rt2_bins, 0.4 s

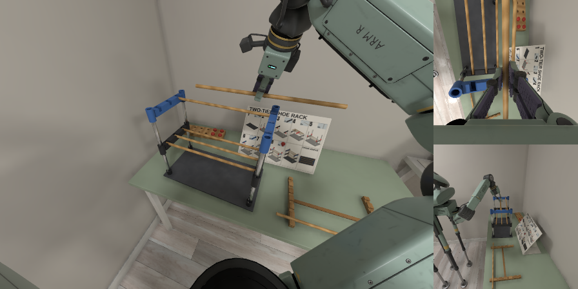R 689 57 464, 41 19 -89, 91 -5 41, 10. Base. Camera 236 29 625, 72 26 -64, 34 -94 0

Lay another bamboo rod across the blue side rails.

0 137 202 109 126 117 128 255 128 128 128
